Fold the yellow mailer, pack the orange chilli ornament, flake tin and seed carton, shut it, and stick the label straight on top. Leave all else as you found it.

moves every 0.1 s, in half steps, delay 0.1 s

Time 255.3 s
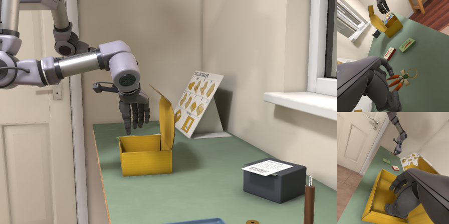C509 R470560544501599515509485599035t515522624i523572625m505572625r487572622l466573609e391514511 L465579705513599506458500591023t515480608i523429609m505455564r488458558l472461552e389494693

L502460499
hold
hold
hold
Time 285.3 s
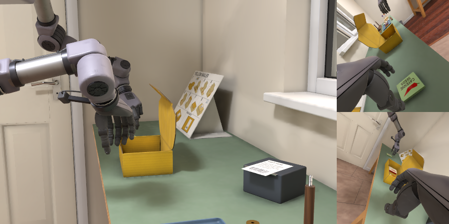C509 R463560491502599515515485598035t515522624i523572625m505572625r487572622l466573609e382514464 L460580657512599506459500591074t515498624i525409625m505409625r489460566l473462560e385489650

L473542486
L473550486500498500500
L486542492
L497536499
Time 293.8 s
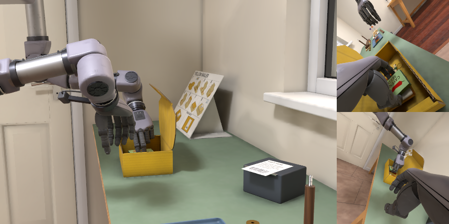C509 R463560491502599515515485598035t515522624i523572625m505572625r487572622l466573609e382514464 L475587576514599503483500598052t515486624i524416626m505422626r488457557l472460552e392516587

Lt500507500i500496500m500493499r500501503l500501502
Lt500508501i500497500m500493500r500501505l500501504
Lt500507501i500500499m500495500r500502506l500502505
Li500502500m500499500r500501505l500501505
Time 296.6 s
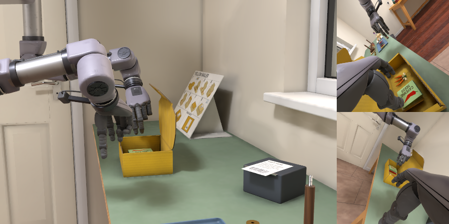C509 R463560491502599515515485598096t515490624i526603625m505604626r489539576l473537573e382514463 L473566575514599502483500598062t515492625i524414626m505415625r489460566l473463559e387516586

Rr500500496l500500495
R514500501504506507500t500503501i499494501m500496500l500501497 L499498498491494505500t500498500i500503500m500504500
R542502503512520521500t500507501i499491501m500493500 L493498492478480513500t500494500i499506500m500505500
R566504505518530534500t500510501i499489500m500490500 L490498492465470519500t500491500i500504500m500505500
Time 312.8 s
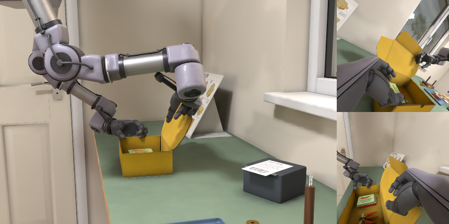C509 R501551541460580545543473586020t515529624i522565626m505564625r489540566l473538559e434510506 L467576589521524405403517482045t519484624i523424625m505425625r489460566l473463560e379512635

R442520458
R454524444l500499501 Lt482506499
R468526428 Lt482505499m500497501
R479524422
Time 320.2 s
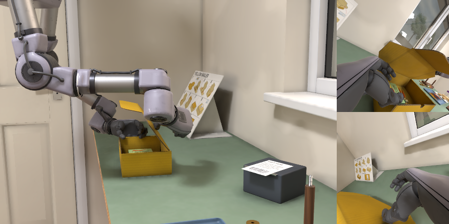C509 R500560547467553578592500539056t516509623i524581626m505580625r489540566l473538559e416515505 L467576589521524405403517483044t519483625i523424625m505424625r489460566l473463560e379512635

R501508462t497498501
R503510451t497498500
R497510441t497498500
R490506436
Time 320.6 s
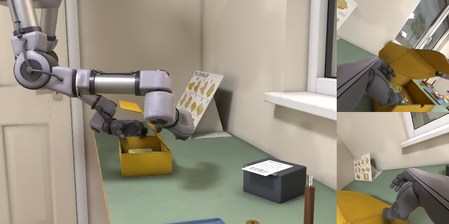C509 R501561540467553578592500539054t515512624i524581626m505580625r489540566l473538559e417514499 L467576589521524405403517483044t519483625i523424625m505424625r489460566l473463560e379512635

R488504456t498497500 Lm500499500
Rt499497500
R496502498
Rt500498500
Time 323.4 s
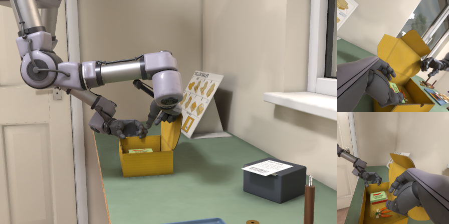C509 R489555542458579545543474586020t515529624i522564625m505565625r489540566l473537560e421514504 L467576589522524405403517482044t519483624i523424625m505424625r489460566l473463560e379512635

R555490506
R558496507
R551500507
R533502504
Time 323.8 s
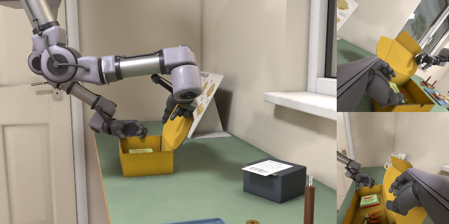C509 R500553543458579545543474586020t515529624i522564625m505565625r489540566l473537560e433510506 L467576589522524405403517482044t519483624i523424625m505424626r489460566l473463560e379512635

R512502500
R479504492
R452506482
R436508475
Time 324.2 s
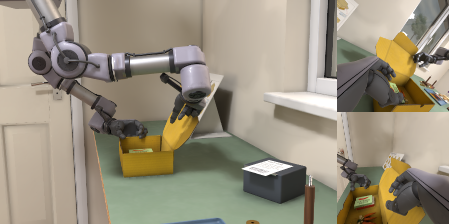C509 R504552544459579545543473586020t515529624i522564625m505565625r489540566l473537560e437509507 L467576589522524405403517482044t519483624i523424625m505424626r489460566l473463560e379512635

R440506471
R456506459
R473506444
R485506429
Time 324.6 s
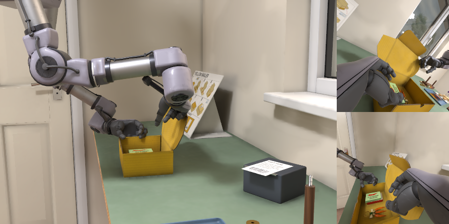C509 R493554538459579545543474586020t515529624i522564625m505565625r489540566l473537560e425512501 L467576589522524405403517482044t519483624i523424625m505424626r489460566l473463560e379512635

R493506423 Lm500500499
R496506420
R497506425 Lt482506499
R496504451
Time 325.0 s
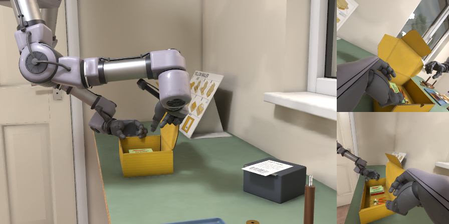C509 R491555523458579545543474586020t515529624i522564625m505565625r489540566l473537560e425510489 L467576589522524405403517482044t519483624i523424625m505424625r489460566l473463560e379512635

R497502479
Lm500500501
hold
R500500500498504501500t500498500i500503500m500502500
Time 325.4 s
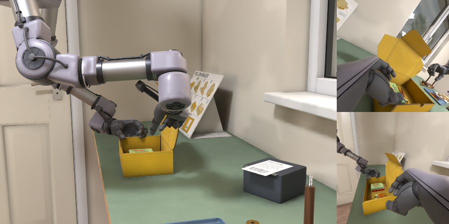C509 R491555516458579545543474586020t515529624i522564625m505565625r489540566l473537560e425509484 L467576589521524405403517483044t519483625i523424625m505424625r489460566l473463560e379512635

R509502499502520508500t500497500i500504500m500503500 Lt482506498
R517506501507540515500
R522506501509550518500t500498500
R523506503510554520500 Lm500501500
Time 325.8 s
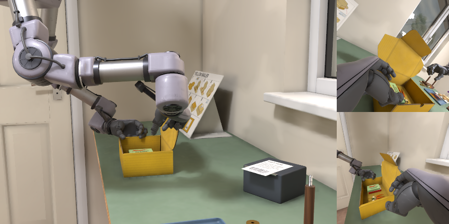C509 R493555517461576552556475579026t515527624i522568625m505567625r489540566l473537560e423509483 L467576589521524405403517483045t519483625i523424625m505423625r489460566l473463560e379512635

R523506500510554520500 Lt482506497
R520506502510552520500
R521506504507552519500
R521506504507554519500
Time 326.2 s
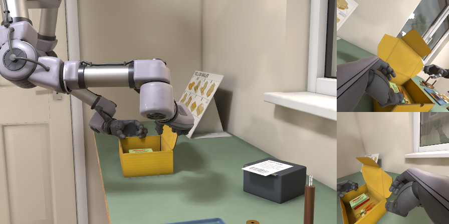C509 R499556518473567569584481551027t515526624i522568625m505568625r489540566l473537560e414510481 L467576589521524405403517482044t519483624i523424625m505424625r489460566l473463560e379512635

R521506504509554518500
R519506505509552518500 Lt482506499
R520506506508552521500
R518504510509550518500
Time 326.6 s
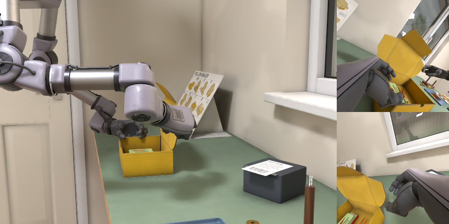C509 R504557519492561579598491516027t515526624i522568625m505568625r489540566l473537560e405512484 L467576589522524405403517482044t519483624i523424625m505424625r489460566l473463560e379512635

R508502521504534511500
R496502535
R493502542
R492502537
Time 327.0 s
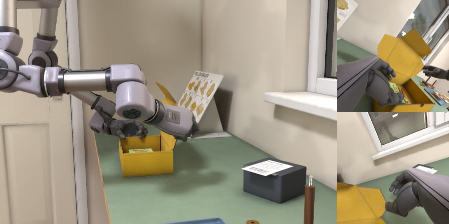C509 R507557524507557582600500492027t515526624i522568625m505568625r489540566l473537560e399514493 L467576589522524405403517482044t519483624i523424625m505424625r489460566l473463560e379512635

R492500533
R491500528t500501500i500499500m500499500
R494502518t500505500i500496500m500496500
R496502505
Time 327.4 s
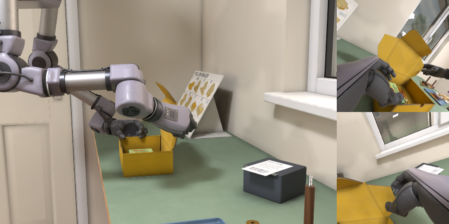C509 R506557531507558582600500492027t515526624i522568625m505567625r489540566l473537560e398515501 L467576589522524405403517482044t519483624i523424625m505424625r489460566l473463560e379512635

R495500499i500496500m500495500
Rt500504500i500496500m500495500
Ri500496500m500495500
R496500498500502500500t500503500i500496500m500495500
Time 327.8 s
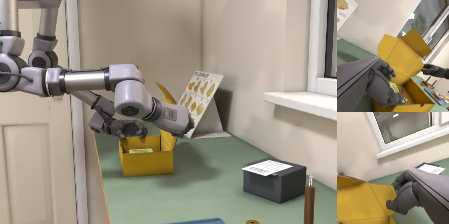C509 R505557532507558581600500492016t515531624i522563625m505562625r489540566l473537560e397516502 L467576589522524405403517482044t519483624i523424625m505424625r489460566l473463560e379512635

Rt500504500i500496500m500495500
R495502499i500496500m500495500
Rt500504500i500496500m500495500
R493500500t500504500i500496500m500495500
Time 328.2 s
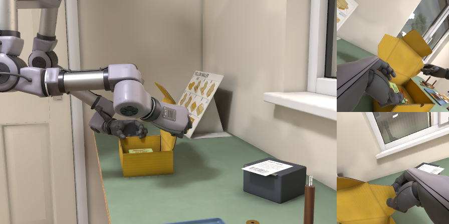C509 R505557532507558581600500491007t515535624i521558625m505556625r489540566l473537560e397516502 L467576589522524405403517482044t519483625i523424625m505424625r489460566l473463560e379512635

R486500497500504500500t500504500i500495500m500496500
R477500497500508500500t500499500i500495500m500500499
R471502499500510500500t500501500i500499500m500498499
R471504499501510502500t501511496i500497498m500493496r500500498l500500499
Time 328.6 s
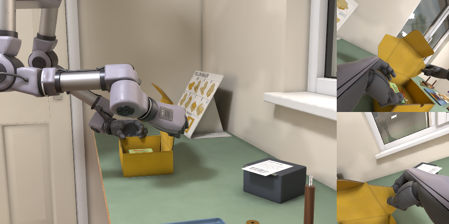C509 R503557531510558581599500488001t515537625i521553625m505554626r489540566l473537560e394515502 L467576589521524405403517482044t519483625i523424625m505424625r489460566l473463560e379512635

R471504499501512502500t502521492i499493496m500488495r500500497l500500497 Lt482505498
R471504501500514500500t503525489i499490495m500485493
R471502506500516500500m500485492r500500497
R474500511500516500500r500500497l500500498
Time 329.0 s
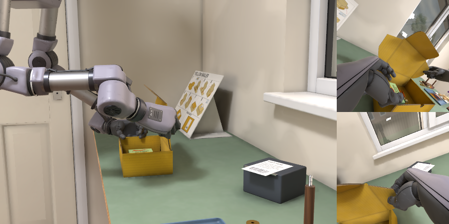C509 R498557531517558580598500480000t514540624i521552624m505554626r489540564l473537557e386514506 L467576589521524405403517482044t519483624i523424625m505424625r489460566l473463560e379512635

R474500516501512502500l500500498
R478500518r500500497l500500498
R487502513501502502500l500500498
hold
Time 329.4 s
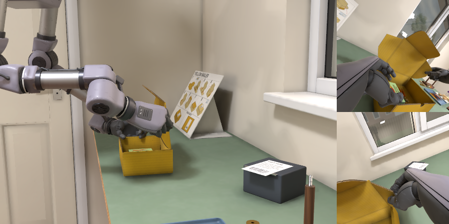C509 R494557534523557578596500472000t515540624i521553624m505552625r489540560l473537555e379513512 L467576589521524405403517483044t519483624i523424625m505424625r489460566l473463560e379512635

Rm500488494r500501497l500501498 Lt482505499
hold
R495504508
R490504515t503522490r500501499l500501498
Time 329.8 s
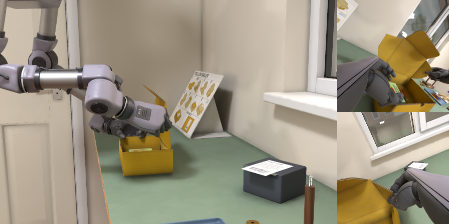C509 R493557534524558578596500471000t515540624i521553624m505552625r488541557l473538553e379513513 L467576590521524405403517483044t519483625i523424625m505424625r489460566l473463560e379512635

R488506523t502516494i499493498m500491496l500501499
R487508529501496502500t500506498i500497499m500497499l500500501
R486510527501490502500t499500500i500499500m500499500r500499501l500499501
R484510524501484502500i500499500m500500499
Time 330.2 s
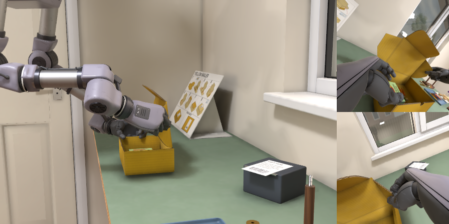C509 R493557536525558578596499471000t516539624i521555625m505553625r488542556l473539552e378512517 L467577590521525405403517482045t519483625i523424625m505424625r489460566l473463560e379512636

R486508515501480502500t500501499i500498499m500499499
R490504511501478502500t500503499i500497499m500499499 Lt482505498
R490504511499478503500t500502499i500498498m500501499
R492504514499480503500t500499499i500501498m500507499r500500502l500500502
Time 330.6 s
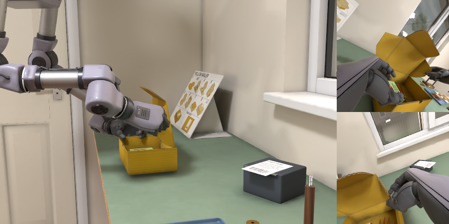C509 R490557539516557580598499481011t515533625i522561627m505556626r488541557l473538553e379513514 L467577590521525405403516482045t519483625i523424625m505423625r489460566l473463560e379512635

R493506516501482502500t500495498i501505497m500512498r500499505l500500504 Lm500502500
R496504516501484502500t500490498i501507497m500513500r500499506l500499505 Lt482505498
R496504516501484502500t500487498i501510497m500512500r500499506l500500504
R499502517500488500500t500490500i501509499m500508501r500500504l500500503
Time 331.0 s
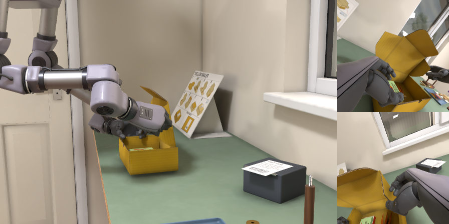C509 R489558542507557582600500492025t515528624i522569624m505566624r489540561l473538556e382514512 L467577590521525405403516482044t519483625i523424625m505423625r489460566l473463560e379512635

R499504514500492500500t500496501i501507500
R500504516500494500500 Lt482506498m500503500
R500504516i500501501r500500501
R502502515500496500500i500499501
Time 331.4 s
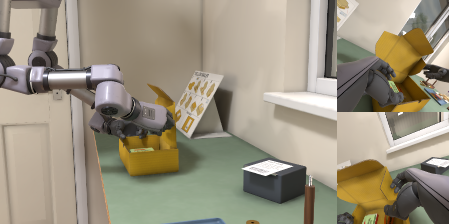C509 R489558545502557582600500497043t515519624i524580623m505574625r489540565l473538559e385514513 L467577589521525405403516482044t519482624i523424625m505423625r489460566l473463560e379512635

R501504513i500498502
Ri500497501
R497502502498500501500t500499500i500497501m500501500 Lt482506499
R488502479498510501500i500497501
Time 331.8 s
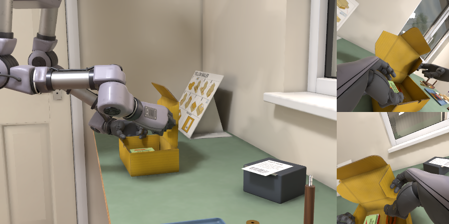C509 R490559547501557582600500499042t515519624i523578625m505574625r489540566l473538559e386514515 L467577589522525405403516482044t519483624i523424625m505424626r489460566l473463560e379512635

R477502462500522500500i500497501
R480504459500530500500 Lt482505499
R493504465500532500500t500498500i500500499m500502500 Lm500502499
R507504458500526500500i500501500
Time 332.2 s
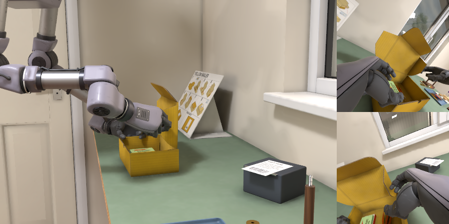C509 R487559541512558581599500486042t515518624i523575626m505575625r489540566l473538559e379513514 L467577589521525405403516482044t519483624i523424625m505424626r489460566l473463560e379512635

R514504445500518500500i500502500
R521502438500506500500
R525504445500494500500
R528506462500480500500
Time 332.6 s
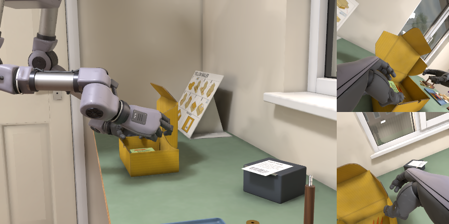C509 R491559531522557579596500473045t515517624i523577626m505577625r489540566l473538559e377513508 L467577589521525405403516482044t519483625i523424625m505424625r489460566l473463560e379512635

R528506481503472501500 Lm500502500
R530508491503466501500 Lt482506498
R529508494503464501500
R530508496503462501500
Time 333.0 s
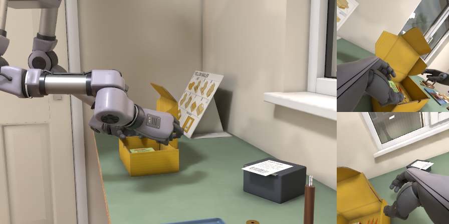C509 R496561526508556582600500491045t515517624i523577626m505577625r489540566l473538559e389514494 L467577589521525405403516482044t519483625i523424625m505424625r489460566l473463560e379512635

R528508497503462501500 L490522499
R529508499503464501500
R531508498503462501500
R531508498502462499500
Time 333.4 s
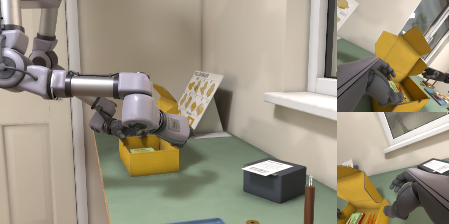C509 R502562526485554583598500517045t515517624i523577626m505577625r489540566l473538559e408513489 L467577589521525405403516482044t519483625i523424625m505424625r489460566l473463560e379512635

R529506499500466500500
R516504500501478502500 Lt482506498
Lm500502500
hold
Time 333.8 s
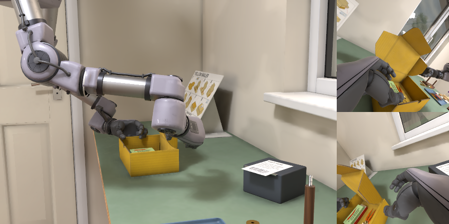C509 R507563526467553578592500539045t515517624i523577626m505577625r489540566l473538559e427510490 L467577589521525405403516482044t519483624i523424625m505424625r489460566l473463560e379512635

hold
R497502530499494498500
R497502560500488500500
R494500576500484500500
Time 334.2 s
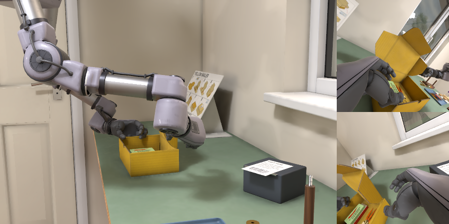C509 R507563527465553577591500541045t515517624i523577626m505577625r489540566l473538559e427510491 L467577589521524405403516482044t519483624i523424625m505424625r489460566l473463560e379512635

R491498566498488501500
R486494555500492500500 Lm500501500
R482492544500498500500t500502500i500497500m500498500
R484490535t500505500i499494500m500495500 Lt482505499
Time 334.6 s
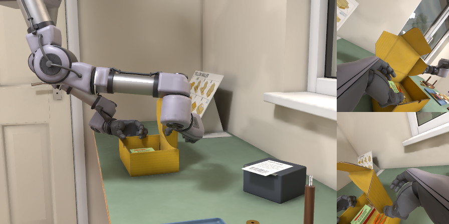C509 R506563541459553574587500549045t515517624i523577626m505577625r489540566l473538559e429511501 L467577589521525405403516482044t520483624i523424625m505424625r489460566l473463560e379512635

R487494533i499494500m500495500
R493496527t501505500i499493499m500495500
R492498521t501505500i499493499m500495500
R493498519i500498500m500495500
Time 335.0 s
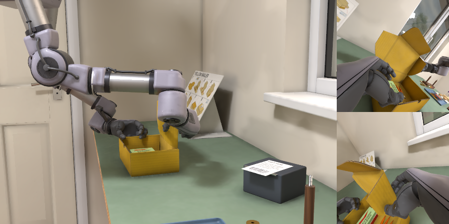C509 R503561548459553574587500549037t514520624i523571626m505572625r489540566l473538559e426513506 L467577589521525405403516482044t520483625i523424625m505424625r489460566l473463560e379512635

R493500516t501505500m500495500
R493502516t501500500m500495500 Lm500502500
R495502515m500495500
R497500514t501502500i500498500m500499500
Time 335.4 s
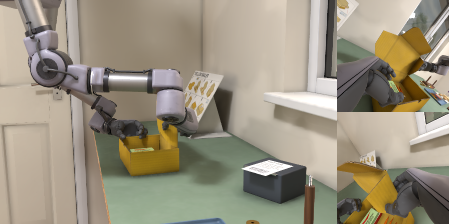C509 R503561551459553574587500549030t514522625i522569626m505566626r489540566l473538559e424513508 L467577589521525405403516482044t520483625i523424625m505423625r489460566l473463560e379512635

R497500511t502511499i500495499m500498499r500500499
R497502511t502512498m500499499r500501498l500500498
R499502510i500495499m500496499r500500497
R499500510i500495499m500495499r500500497l500500498
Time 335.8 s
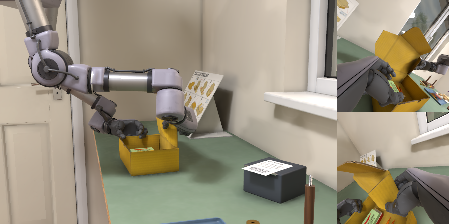C509 R502561554459553574587500549024t514526624i522566625m505564625r489540565l473538559e424513510 L467577589521525405403516482044t520483625i523424625m505423626r489460566l473463560e379512635

R501500509t501506499i500495499m500495498r500500497l500500498
R502502508t500507499i500495499m500496499
R503502505t501508498i500496499m500496499r500501498l500501498
R503502505t501509498i500496499r500501498l500501498 Lt482506498m500503499
